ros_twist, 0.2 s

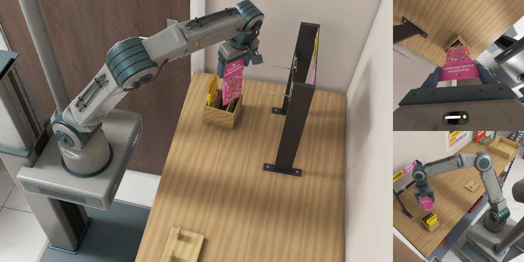R 466 284 276, -13 14 -98, -69 -73 -1, 85. Base. Camera 612 -734 1256, -15 60 -78, 97 25 0

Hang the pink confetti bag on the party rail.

twist: {linear: {x: -0.006, y: -0.050, z: -0.013}, angular: {x: 0.04, y: 0.01, z: -1.07}}
gripper: {position: 0.081}
cmd_vel: {linear: {x: 0.000, y: 0.000}, angular: {z: 0.00}}
